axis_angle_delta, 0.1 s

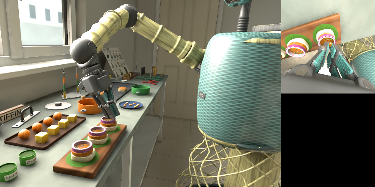R 620 164 83, -41 13 -90, -75 -62 25, 8. Camera 640 855 331, -17 -95 -24, -99 16 5

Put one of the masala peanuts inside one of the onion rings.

position: 0.0 0.0 0.0; rotation: 0.04 0.06 -1.00 0.4; gripper: 1.2
